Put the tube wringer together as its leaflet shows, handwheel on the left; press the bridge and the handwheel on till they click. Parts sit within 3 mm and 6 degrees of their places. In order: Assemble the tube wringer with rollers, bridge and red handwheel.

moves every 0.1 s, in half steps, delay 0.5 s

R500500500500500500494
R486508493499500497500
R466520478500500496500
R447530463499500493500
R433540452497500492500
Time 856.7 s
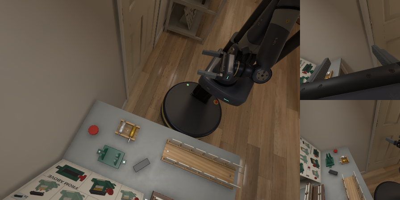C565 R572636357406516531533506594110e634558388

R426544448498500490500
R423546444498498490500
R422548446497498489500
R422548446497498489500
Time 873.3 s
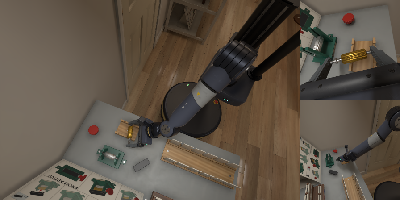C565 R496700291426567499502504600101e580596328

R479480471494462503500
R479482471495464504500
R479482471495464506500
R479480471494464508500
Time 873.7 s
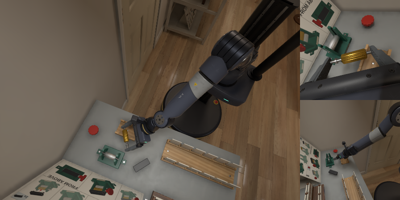C565 R492695285431568475474509596101e578593334

R481480472494464511500
R481482472494464511500
R480484474494464511500
R483488473494466512500
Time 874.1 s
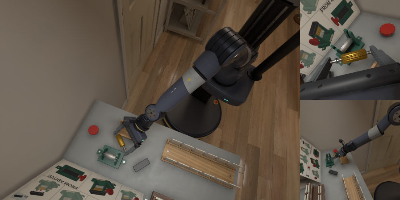C565 R488692278439564454448511585101e574594339

R483488473493466514500
R485494477494468515500
R487498482495472513500
R491506486497478510500
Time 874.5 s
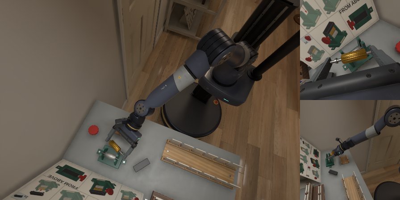C565 R484689272449559438428510569101e569598341

R497512494499484506500
R501508498499492502500
hold
hold
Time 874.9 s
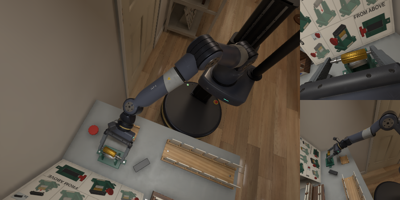C565 R479688266463551422411504545101e562606342

hold
R502508501499500502500
R502520501
R502522501
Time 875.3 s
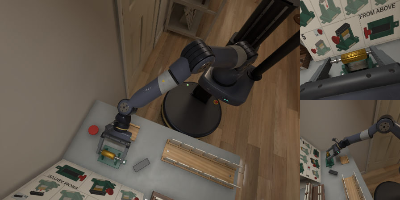C565 R478690264469549418407501536101e559612343

R502516501
R502520501
R502526501
R502524501
R501510503
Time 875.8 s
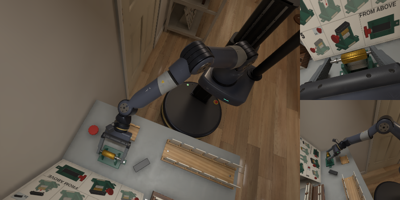C565 R478692264469549418407501536101e558613342

hold
hold
hold
R501498503500500500510
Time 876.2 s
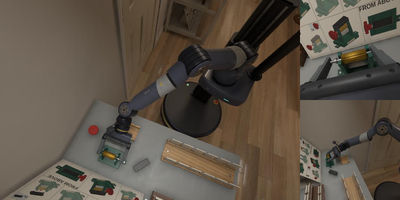C565 R479698264469549418406501535101e557617342

hold
hold
hold
R504492505
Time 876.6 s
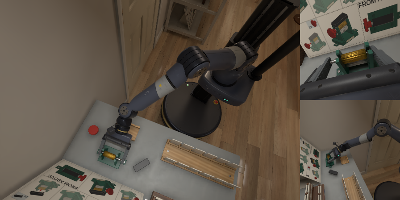C565 R479699264469549418407501536101e557618341

R508480515
R513466527499496502500
R517454536500492500500
R525450534500484500500
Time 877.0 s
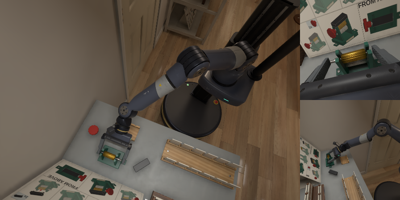C565 R478699264469549418407501535110e556618341

R533450524502474501500
R545458505502466501492
R557474485502464501500
R565488471502464501500
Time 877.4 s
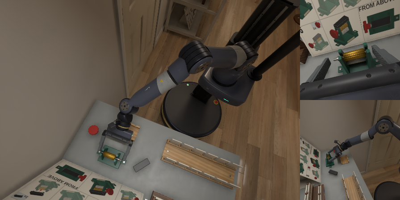C565 R480694268471548417406501534110e557614344

R567494467502466501500
R564500468501466498500
R566508469501466498500
R559522472502466501500
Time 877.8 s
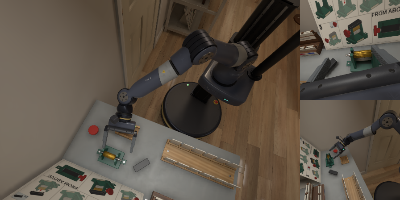C565 R488685271488549414401500514104e559606348

R550538478502464501500
R537548485500466500500
R526552493500470500500
R517546498500476500500
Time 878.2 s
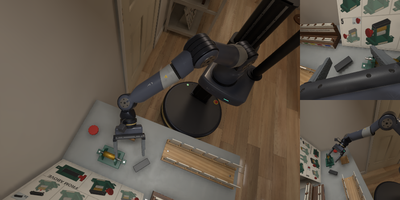C565 R502684264510550414401500488102e560607345

R509538500500482500500
R505526503500488500500
R504510502
hold
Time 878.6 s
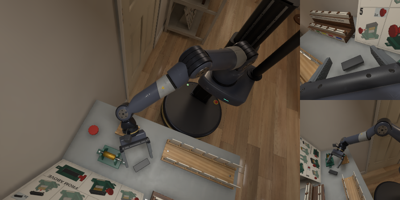C565 R512694260532551420407500463102e558616340

R502498501
hold
R502512496502500501493
R506536488502498501500
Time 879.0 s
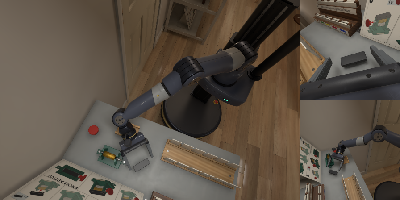C565 R514701260541551425412500452102e555628338

R508548484500496500500
R507540486
R506530492
R505522494
R504512497
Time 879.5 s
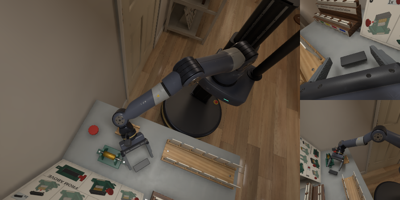C565 R514702259541551425412500452097e555629338

R503502499
hold
hold
R502498501500498500474
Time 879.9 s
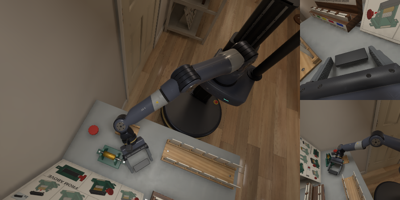C565 R515711256543551426413500450095e554638335

hold
hold
hold
hold
hold
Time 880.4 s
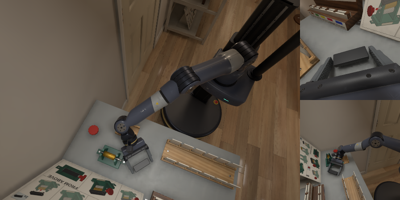C565 R516713256543551425413500451095e554639335

hold
hold
R500488500
R500474500502502501500
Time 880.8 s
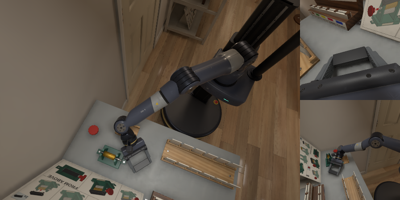C565 R516713256543551426414500450079e554640335

R499454502500510500500
R496438500499520502500
R490428502500528500500
R486422502500532500500
R478424504500532500500
R471426508500532500500
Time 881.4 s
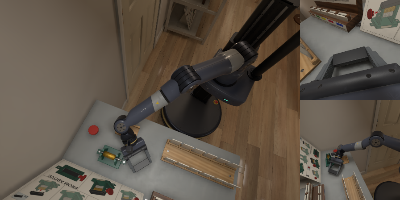C565 R515710255542552425413500451079e555638335

R455440513500534500500
R437452517500534500500
R428472521500532500500
R423484523500534500500
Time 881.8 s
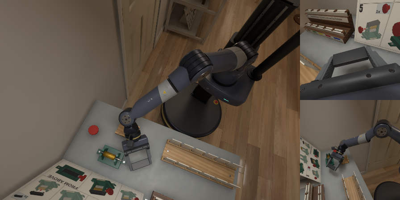C565 R512694255524552418404500471079e559618337

R420492524500536500500
R421496522500534500500
R427500523499532502500
R440506520499528502500
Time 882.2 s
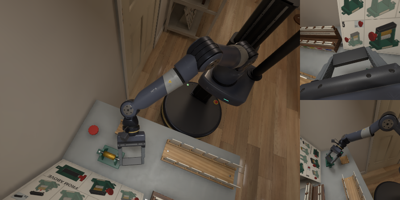C565 R501683258504552415400500496079e562606341

R464518513500520500500
R486526506500514500500
R496518503500508500500
R502506501
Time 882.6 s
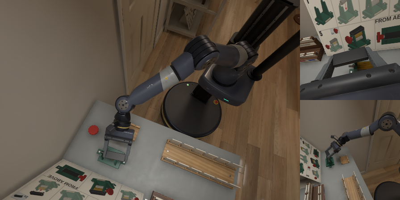C565 R485681262484552416402501519079e561608344

hold
hold
hold
hold
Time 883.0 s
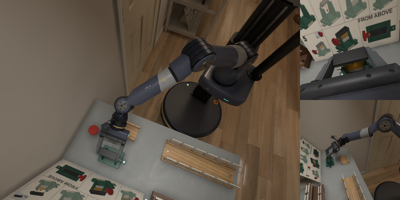C565 R476686265470552420406501535079e559610344

R502496501
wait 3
R502506501
R503516499497500501500
R503520499
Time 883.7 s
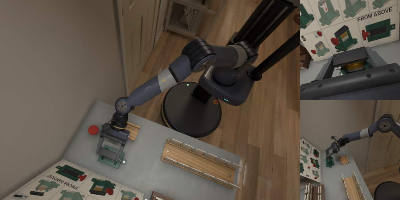C565 R476686265470552420407501535079e559611343

R502518501
R501516503
R501518503
R502520501
R504522502
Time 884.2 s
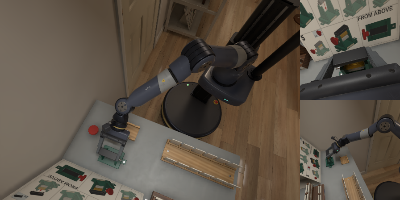C565 R476688265470552420407501535079e559612343

R504528502
R504538502
R505538503
hold
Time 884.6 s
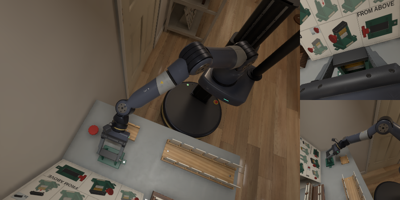C565 R476693265470551420407501536079e558615343

hold
R504514502501500498500
R502494501500500500500
R502490501
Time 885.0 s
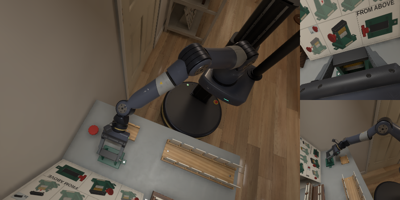C565 R476694265469550419407500536079e557616342

R502490501497500501500
hold
hold
R502496501500500500500
hold
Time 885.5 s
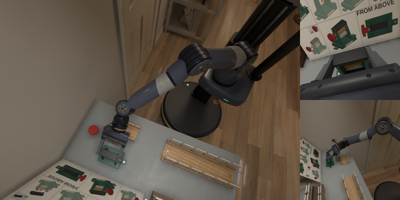C565 R476694265469551419407500535079e557615342

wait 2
R504496502500500500517
hold
R504498502
hold
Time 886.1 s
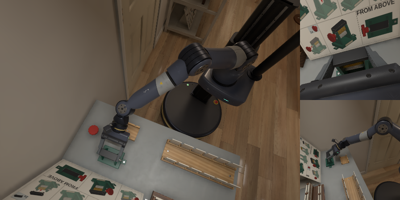C565 R476694265469551420406500535079e557615342

R501500503
R504486509497500501500
R509470518
R510456532497506501500
R508452545497510501500
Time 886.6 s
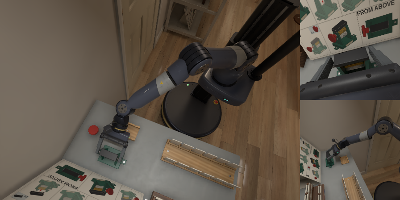C565 R476693265469551420406500535096e557615342

R490466558497518501500
R469486565498528499482
R454506566498534499500
R447518563497534501500
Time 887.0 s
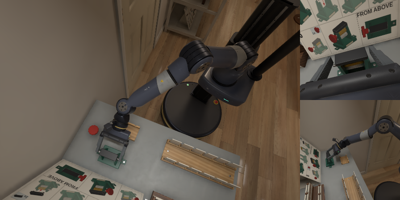C565 R477690267469550419407500536096e558612344

R444528561499534502500
R443532558502534501500
R446536555502532501500
R454540550501530498500
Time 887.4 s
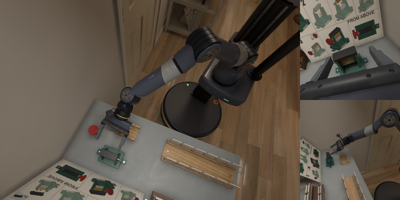C565 R474683278458549423413501549094e561603349

R468538535501522498500
R480538521504516497500
R493526510
R499506502500504500500
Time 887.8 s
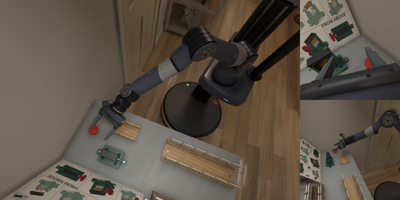C565 R462689292439548437428500569078e558606351

hold
hold
R496518498
R491538495501498498500
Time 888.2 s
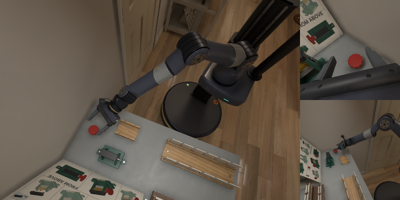C565 R454698300430550449441500581078e555612351

R490544493
R490536493
R494530495502500501500
R495520497
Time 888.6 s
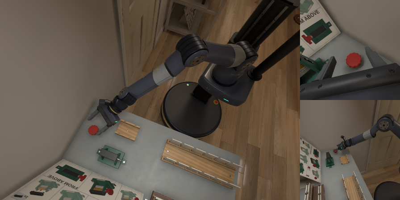C565 R454700300429550450442500582078e555613351

R496512498500500500500
R498510499
R500504500
hold
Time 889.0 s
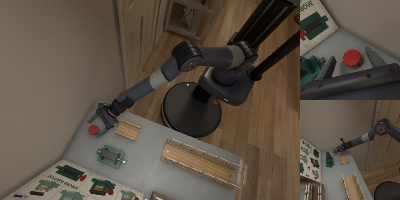C565 R451708298430551450442500581078e552621349

R502498501500500500461
R502498501
hold
hold
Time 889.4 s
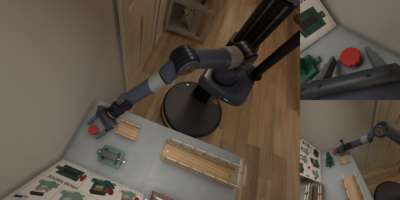C565 R450713298430551450442500581078e551625349

hold
hold
hold
hold
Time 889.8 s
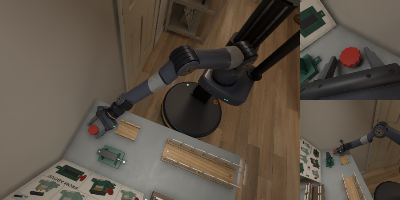C565 R450713298430552450442500581072e551626349

R502484501
R502470501502500501500
R502454501510496507500
R504446500519492512500
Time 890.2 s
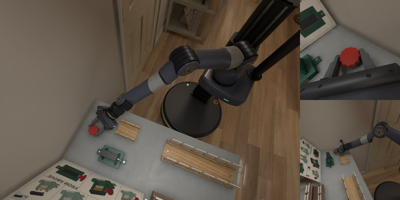C565 R450713297430552450442500581050e551626349

R508440497524488515500
R512438495527486518500
R516442490528486519500
R521446486527486517500
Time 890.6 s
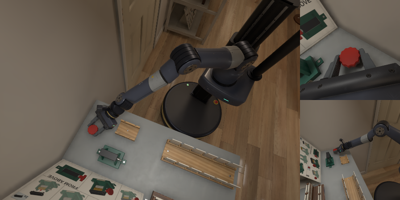C565 R450709298430552451441498581049e551623349

R528450481527486517500
R532456478527484517500
R539470473527482514500
R543478470528482512500
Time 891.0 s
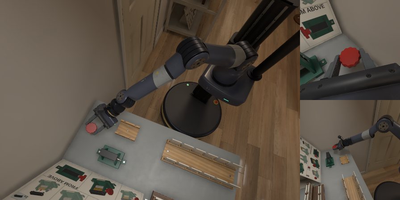C565 R452696296428552454436476573049e555614348

R544482467528482512500
R544488467528482512500
R544492467527482514500
R544494467527480514500
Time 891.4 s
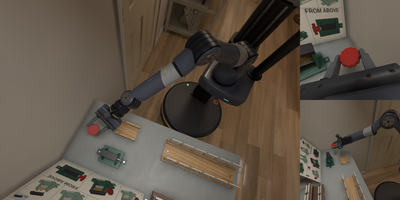C565 R456687292427552456433456559049e561605346

R546496468527480514500
R545496469525482513500
R543496468525482513500
R543498468525480513500
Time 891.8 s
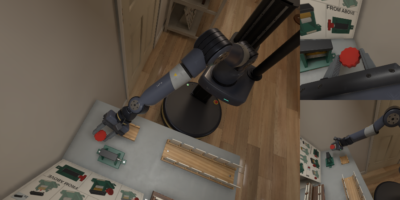C565 R466684285428554457431439539049e567599343

R543500468525480513500
R544500467524480515500
R543500466524480515500
R542498468524480515500
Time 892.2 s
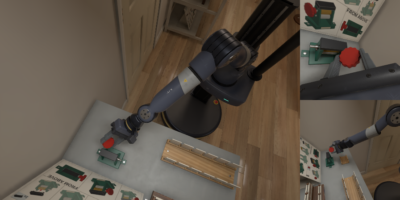C565 R476682277429556457435425512049e572596339

R543500470523480516500
R543502468523480516500
R542504468523480516500
R541508469523480516500
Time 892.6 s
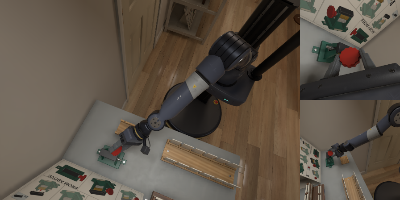C565 R485683269429556457443419487049e576594335

R536520474524480515500
R527532478524482515500
R513546489520486513500
R498554499516490508500
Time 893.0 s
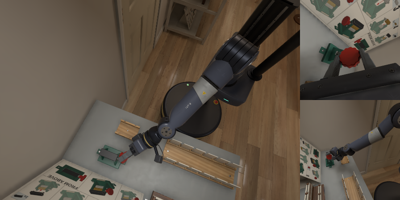C565 R494683262429556456457417464049e581593331

R487550507507496504500
R484540510
R490522506
hold
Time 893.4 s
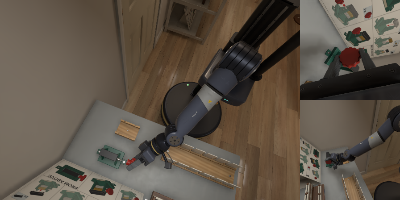C565 R501689256429555456473421444049e584595326

hold
hold
hold
R499498502
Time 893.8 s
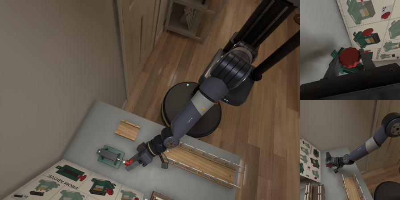C565 R499700257429556457476424440049e580603323

R498498504
hold
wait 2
R493498505
R485500508
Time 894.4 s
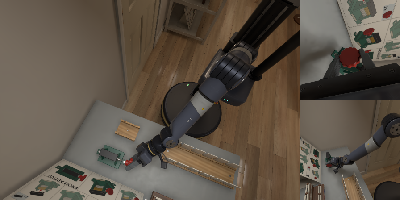C565 R498700257429556457476424440049e579603323

R482500509
R486498506
R487496507
R490498506
R490498506502500501500
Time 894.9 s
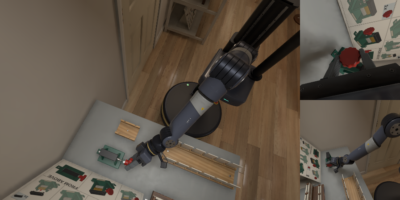C565 R498700258429556457476424440049e579603323

R493498505
R496498503
hold
hold
